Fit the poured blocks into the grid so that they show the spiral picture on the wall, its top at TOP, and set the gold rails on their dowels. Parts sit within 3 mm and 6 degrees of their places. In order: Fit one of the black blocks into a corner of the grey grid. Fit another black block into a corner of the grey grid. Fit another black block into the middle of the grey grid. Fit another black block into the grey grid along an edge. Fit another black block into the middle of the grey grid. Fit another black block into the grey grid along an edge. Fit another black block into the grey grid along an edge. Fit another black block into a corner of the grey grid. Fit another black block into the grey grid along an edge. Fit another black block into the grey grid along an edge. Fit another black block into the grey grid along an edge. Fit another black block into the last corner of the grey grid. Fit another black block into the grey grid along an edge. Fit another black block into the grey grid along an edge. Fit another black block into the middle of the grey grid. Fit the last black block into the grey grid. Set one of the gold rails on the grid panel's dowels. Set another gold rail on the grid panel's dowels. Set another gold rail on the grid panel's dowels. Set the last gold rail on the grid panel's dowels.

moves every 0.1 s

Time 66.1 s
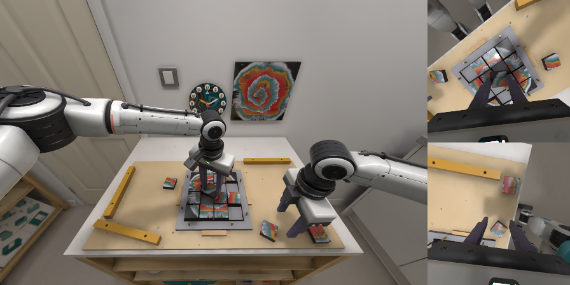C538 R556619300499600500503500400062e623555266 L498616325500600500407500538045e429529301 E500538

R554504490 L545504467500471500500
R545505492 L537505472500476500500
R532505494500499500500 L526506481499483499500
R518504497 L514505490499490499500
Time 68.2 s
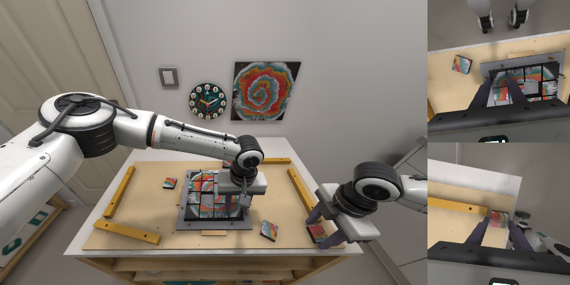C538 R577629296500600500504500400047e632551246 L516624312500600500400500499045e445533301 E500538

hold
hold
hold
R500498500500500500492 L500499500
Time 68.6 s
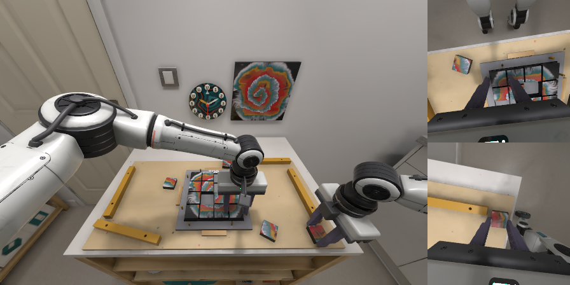C538 R577629296500600500504500400045e632551246 L516624313500600500400500499055e445533301 E500538

R500491500 L500496500
R500483500 L499493500
R497476502500498500500 L497489502500498500500e497490499
R492472505500494500500 L493487505500494500507
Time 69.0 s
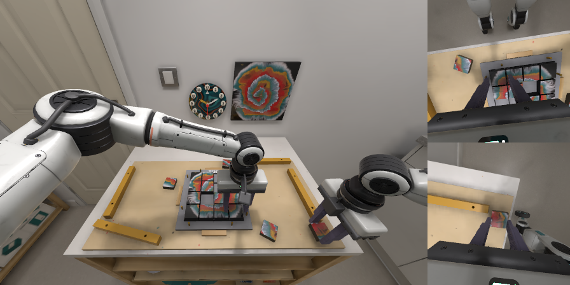C538 R577622297500600500505500400045e632550246 L515621313500600500400500498055e445531301 E500538

R482479513500485500500 L481491513500486500500
R471490522500475500500e485506539 L469496521500477500500
R461497530500467500500 L459499529500469500500
R454499535500461500500 L452500533500464500500
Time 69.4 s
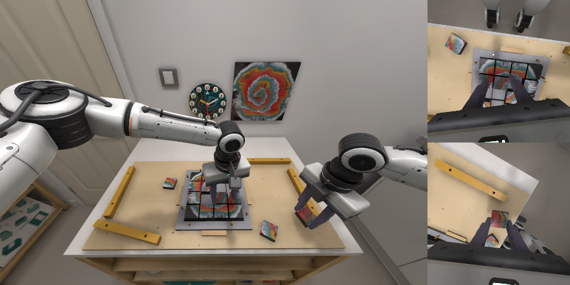C538 R565616305500600500539500408045e626552261 L503618321500600500406500466062e434528301 E500538

R451500537501459500500 L449500536500461500500e465496496
R450500537501459500500 L448500536500461500500e469496495
R451502537501458500500 L449501536500461500500e472500495
R453503536501459501500 L451503534500462500500e476502495
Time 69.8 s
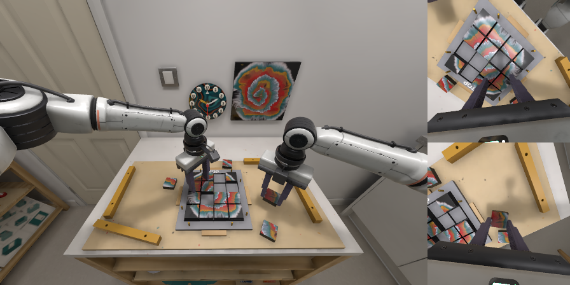C538 R543616321500600499586499448045e607555283 L481619337500600500441500419062e420527299 E500538

R459505531501465501500 L457505530500468500500
R467506525501473501500 L467505523500475500500
R480505516502483501500 L479505514500484501500
R491504508501491500500 L490503507501492501500
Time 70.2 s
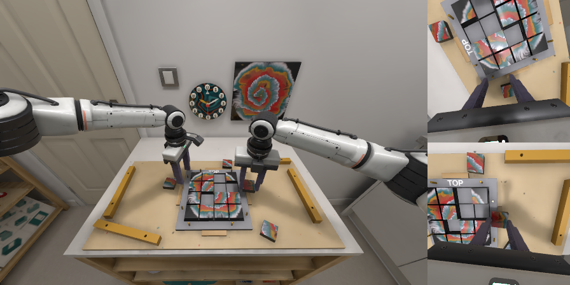C538 R530618331500600499599500486045e593556293 L466620346501600500475500403062e414529298 E500538

L497502502
R499501500
L500500500
hold
B500500501
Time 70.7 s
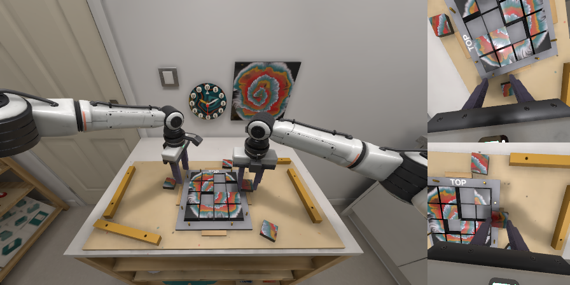C538 R528619332500600500600500490045e592556293 L465621348500600500479500402062e413530298 E500538

B500500511
B500500527
L499500500 B500500539
R498500500 L498500500 B500500538
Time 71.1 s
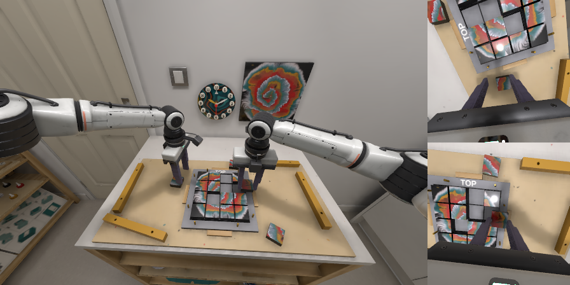C538 R528619332500600500600500490045e592556293 L465621348500600500479500402062e414530298 E500538

B500500526
L501500500
R502500500 L502500500
hold
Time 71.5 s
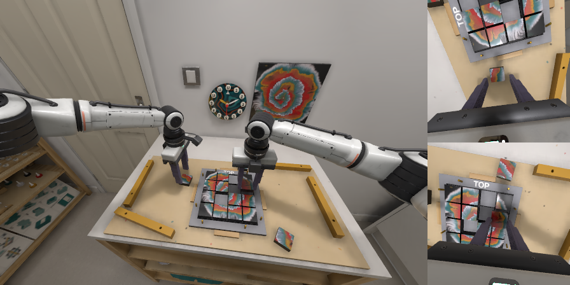C538 R528619332500600500600500490045e592556293 L465621348500600501479501402062e413530298 E500538

hold
hold
hold
hold
R502500499 L502500501
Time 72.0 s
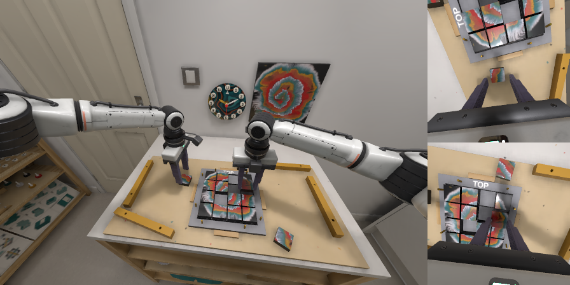C538 R528619332500600500600500490045e592556293 L465621348500600500479500402062e413530298 E500538

R504501499500501500500 L504501501500501500500
R503506499 L504507501
R501512500 L503514501
R501514500 L501516500
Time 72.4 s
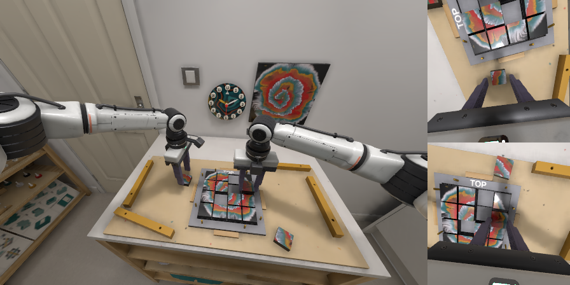C538 R529621332500600500599500489045e593557293 L466623348500600500478500402062e415532299 E500538

R500511500 L500513500
R500508500 L499509500
R500505500 L500505500
L500503500
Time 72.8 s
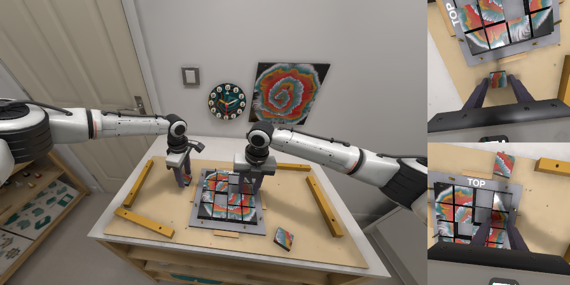C538 R529626332500600500599500489045e593559292 L466628348500600500478500402062e416534299 E500538

L500501500
hold
hold
R500500500500500500510 L500500500500500500477
hold
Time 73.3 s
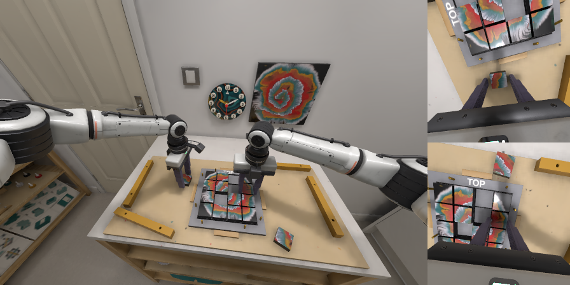C538 R529626332500600500599500489046e593559292 L466629348500600500478500402062e416534299 E500538

hold
hold
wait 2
R500497500 L500495500500500500492
R500493500 L500487500
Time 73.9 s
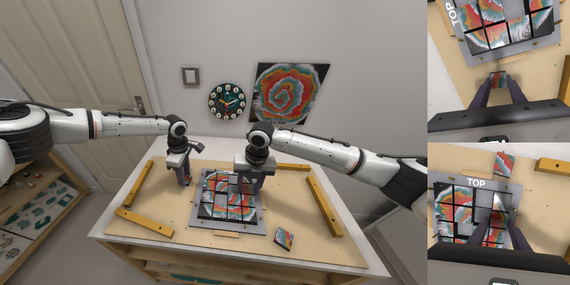C538 R529625332500600500599500489055e593559292 L466628348500600500478500402045e416534299 E500538

R500488500 L501479500500502500500
R501484498500501500500 L502472500500504500500
R503485494500502500507 L507475500499512500500e503486498
R506491490500504500500 L514484500499522500500
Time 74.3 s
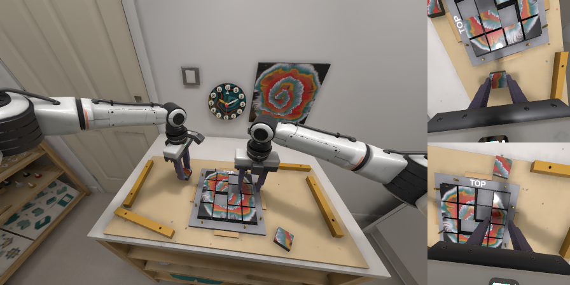C538 R530620331500600500599500488055e594557292 L468618348500600500469500405045e415529298 E500538

R509496486500506500500 L520494500500532501500
R510499482500507500500 L525499500500541500500
R511500479500507500500 L527500500500545500500e520506505
R512500478499507500500 L528500499500546500500e523504505
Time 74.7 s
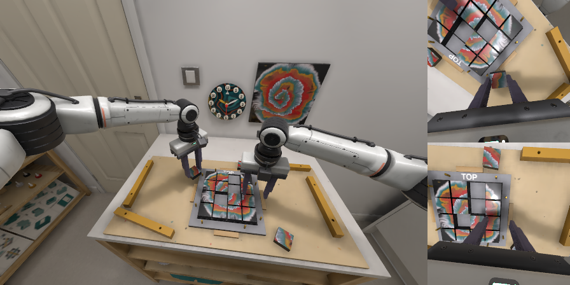C538 R534618323500600501598500478062e600557288 L478616348500600500423500437045e423531300 E500538

R512500479499508500500 L529500500501547500500e522505504
R511500479500508500500 L528501500501547500500e522508504
R511500479500508500500 L528500500500547500500e524508503
R512500479499508500500 L528500500500547500500e524507502
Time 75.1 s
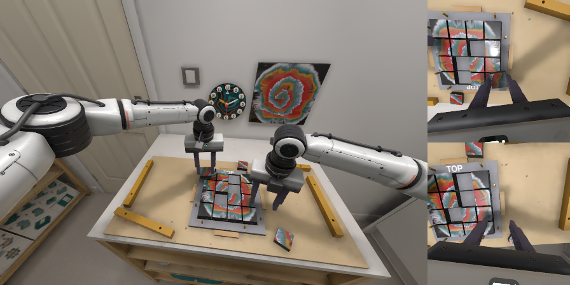C538 R539618314500600501594500467062e608557283 L490616348500600500400500502045e433533302 E500538

R512501479499507500500 L529500500500547500500e526507501
R511501479499507500500 L528500500500547500500e525506499
R512500479500508500500 L528500500500547500500e526507498
R512500479500508500500 L528500500501547500500e526508498
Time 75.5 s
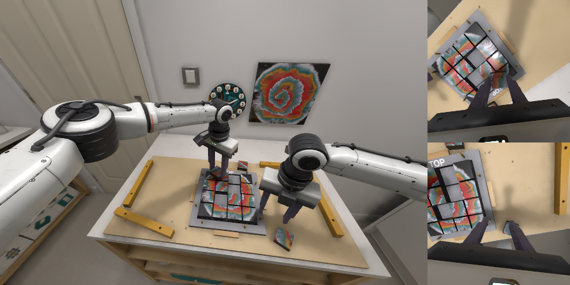C538 R545618305500600501590500456062e614557276 L502616348500600500426500567045e445536302 E500538

R511501479499508500500 L528501500501547500500e527506496
R511502480499508500500 L528502500500547500500e531506494
R511503482500507500500 L525504500500543500500
R509505485500505500500 L521505500500535500500
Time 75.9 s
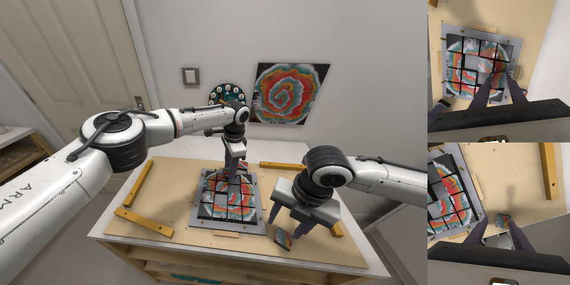C538 R549619296500600501584501446062e620556269 L514617348500600500485500599045e458540299 E500538

R506506489499504500500 L515506500501525500500
R503504494 L508505501501514500500
R501502497 L503503501500506499500
R500501499500500499500
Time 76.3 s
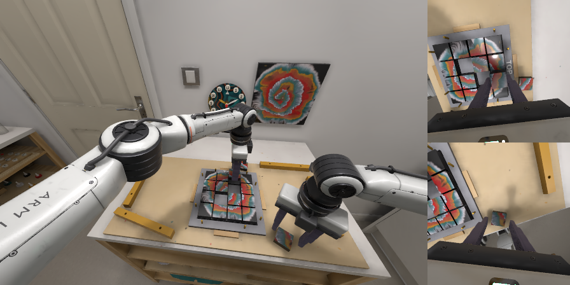C538 R551621293500600500582500443062e622557267 L518619348500600500510500599045e463543298 E500538

hold
R500500500500500500500
hold
hold
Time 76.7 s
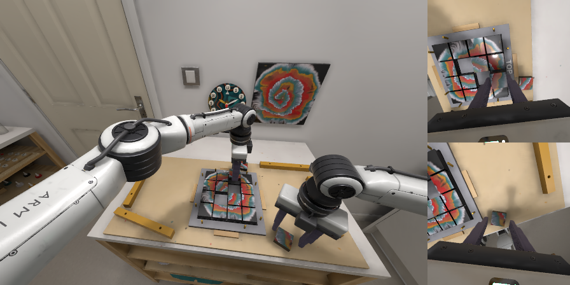C538 R551621293500600500582500442062e621557267 L519619348500600500510500599045e463543298 E500538

R500507500 L500506500
R500513501500501500500 L500512500
R500514500 L501514500
R499512500 L500512501
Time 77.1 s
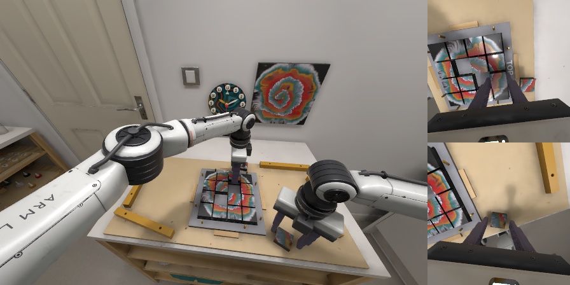C538 R551625293500600500581500442062e621558266 L519623348500600500510500599045e464545297 E500538

R499509500 L500508501
R500505501 L500504500
L500502500
hold
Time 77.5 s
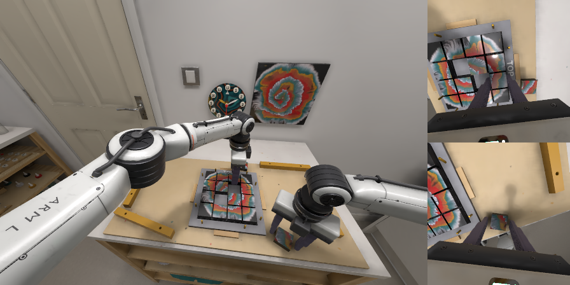C538 R551628293500600500581500442062e621560266 L519626348500600500510500599045e464547297 E500538

hold
R500500500500500500477 L500500500500500500510
hold
hold
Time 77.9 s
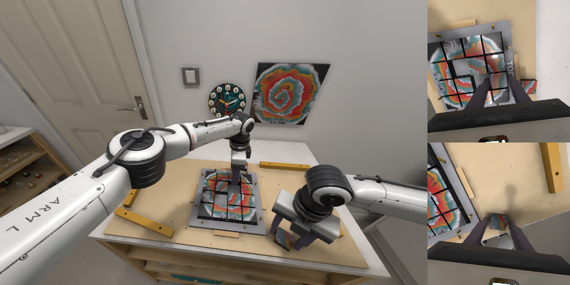C538 R551628293500600500581500442058e621560266 L519626348500600500510500599055e464547297 E500538

hold
hold
hold
R500499500 L500499500
R500492500500500500492 L500495500
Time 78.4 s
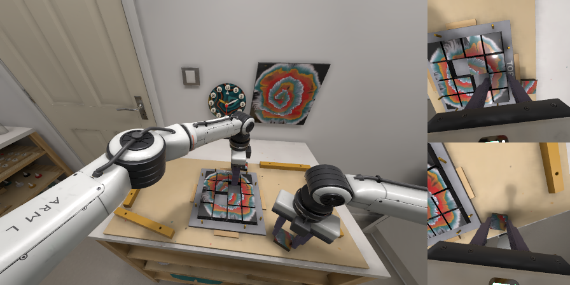C538 R551628293500600500581500442045e621559266 L519626348500600500510500599055e464547297 E500538

R500483500 L499490500500500501500
R499475501500503500500 L496485500500499501500
R497472504500507500500 L492484500500496500483
R492479509500517500500 L478488500500489500500
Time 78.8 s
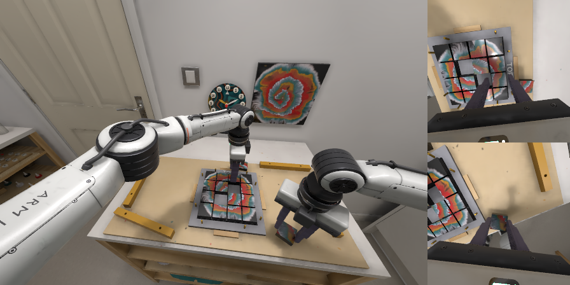C538 R550617295500600501576501435045e621556268 L516620348500600501506500600055e461543298 E500538

R488490515499527500500e488497518 L463494499500483500500e455485512
R483497521499536500500 L450498500500478500500e444485509
R480499525500542500500 L443500499499474500500e442490505
R480500526501545500500 L440500499499472499500e443490501
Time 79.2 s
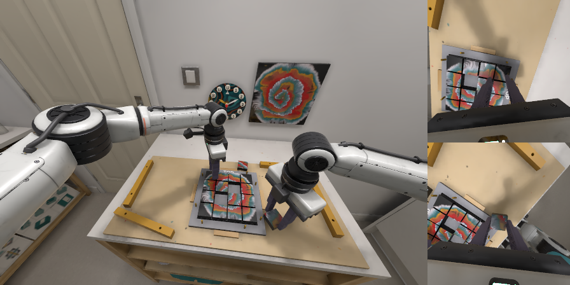C538 R543615304500600499530499404045e614556277 L494618348500600501471499596038e438538302 E500538

R480500526501546500500 L439500499499471500500
R480500526501547500500 L439499499499471500500
R480500526500547500500 L439500499499472500500
R479500526500546500500 L439500500499472500500e455495486
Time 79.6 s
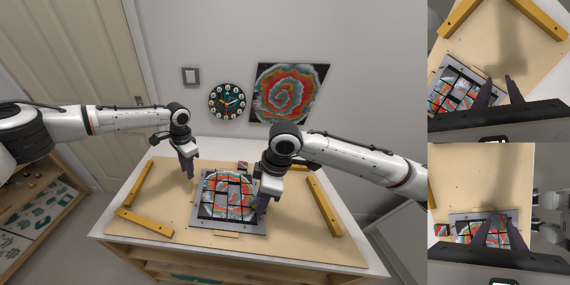C538 R534616315500600499460499408045e604559285 L467618347500600501433500574038e415535299 E500538

R479500526501546500500 L439500499499472501500e459495484
R480500526501546500500 L439500499500471501500e461496482
R480500526500546500500 L439500499500471500500e463497480
R480501526500546500500 L440501500500472500500
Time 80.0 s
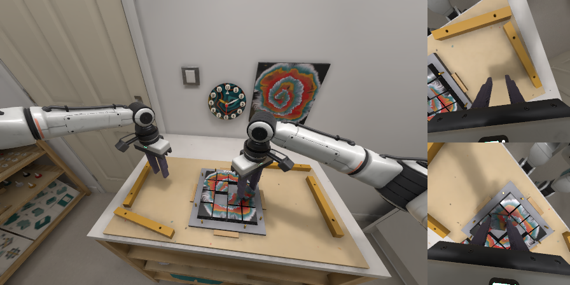C538 R526615325500600499415500447045e592560292 L443618347500600501410500543038e397533290 E500538

R480502525501544500500 L442501500499473500500
R483505521501538500500 L450502499499477501500
R487506516501530500500 L461502500500482501500
R492505511501519500500 L476502500500489501500
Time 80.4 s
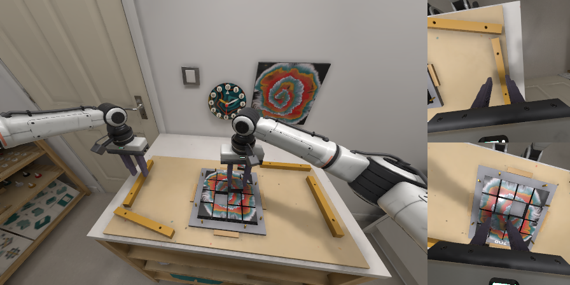C538 R518617335501600500400501506045e582562296 L420619347500600500400500507038e386534283 E500538

R496504505501509501500 L488502500500495500500e497499498
Le500497500
R501501500500501500500
hold
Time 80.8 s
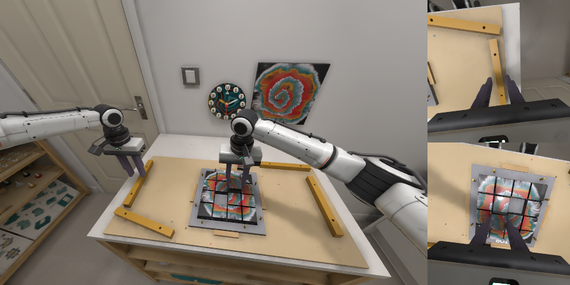C538 R517618336500600500401500511045e580563296 L418619347500600500400500505038e385534282 E500538

L500500500
R500500500
R500505500
R500510500
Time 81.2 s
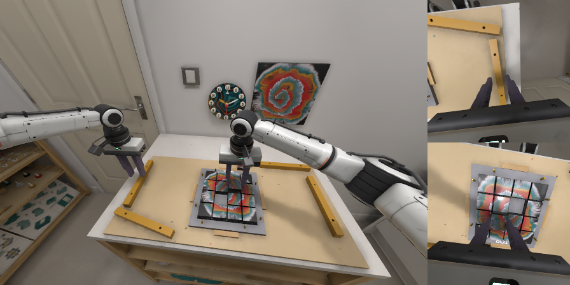C538 R517620336500600500401500511045e580563296 L418619347500600500400500505038e385534282 E500538

R500511500
R500509500
R499507500
R500504500
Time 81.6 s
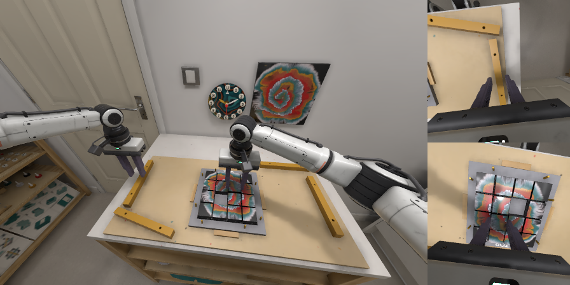C538 R517624336500600500401500511045e580565296 L418619347500600500400500505038e385534282 E500538

hold
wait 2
R500500500500500500510
hold
hold
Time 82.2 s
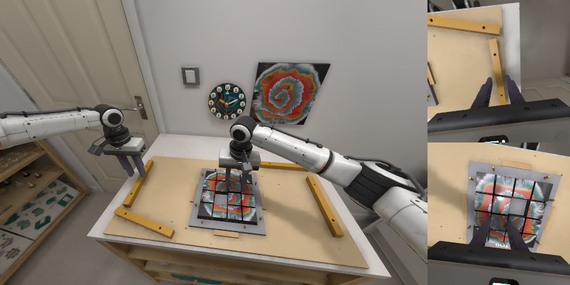C538 R517624336500600500401500511045e580565296 L418619347500600500400500505038e385534282 E500538

hold
hold
hold
R500498500
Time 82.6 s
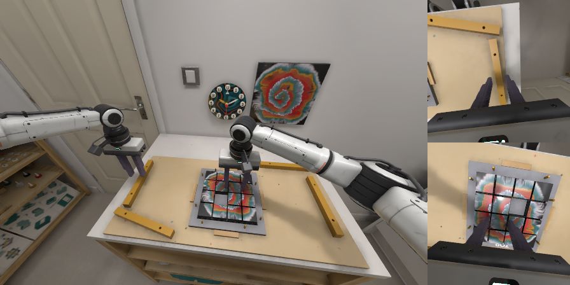C538 R517624336500600500401500511055e580565296 L418619347500600500400500505038e385534282 E500538

R500495500e502494501
R501491502
R502488505
R506489514500502500507
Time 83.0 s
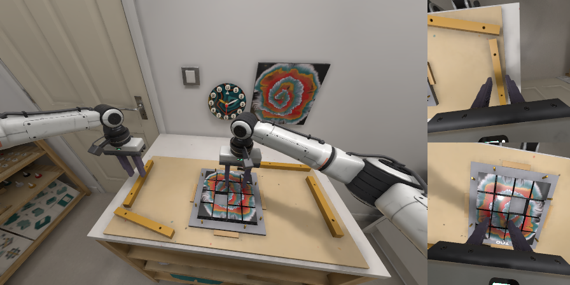C538 R518620337500600500401500511055e580563296 L418619347500600500400500505038e385534282 E500538

R512494528500503500500
R518498543500504500500
R522501553500505500500
R522504553500505500500 L500501499
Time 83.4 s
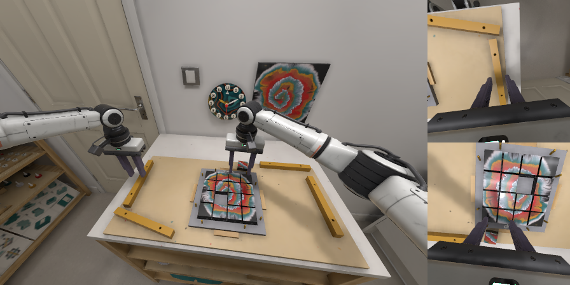C538 R524619351500600499401500516062e575559299 L418619347500600500400500505038e385534282 E500538

R519505547501505500500 L500501499500499500500
R514505534
R508504519
R503502508502501500500
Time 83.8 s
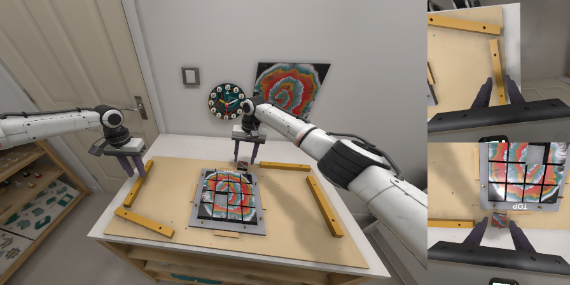C538 R531621368500600499402500521062e564555301 L418620347500600500400500504038e385534282 E500538

R501501503
hold
hold
hold
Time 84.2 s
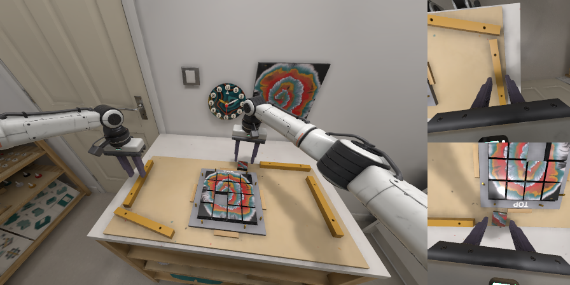C538 R531621369500600500402500522062e565555301 L418620347500600500400500504038e385534282 E500538

R499507500
R499513500
R499514500
R499512500
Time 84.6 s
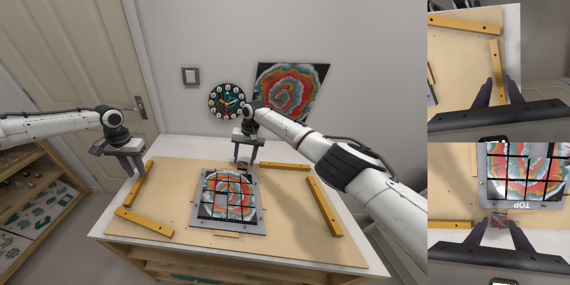C538 R531625369500600500402500522062e564557301 L418620347500600500400500504038e385534282 E500538

R500508500
R500505500
hold
hold
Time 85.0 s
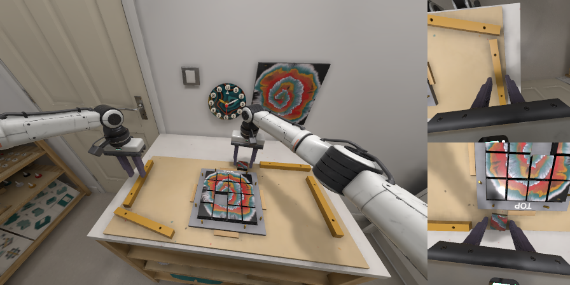C538 R531628369500600500402500522062e563558301 L418620347500600500400500504038e385534282 E500538

hold
R500500500500501500477
hold
hold
hold
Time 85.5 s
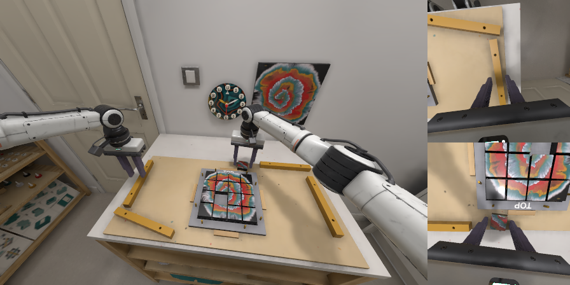C538 R531628369500600500403500523062e563558301 L418620347500600500400500504038e385534282 E500538

hold
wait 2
R500500500500500500492
R500495500
R500487500500499499500
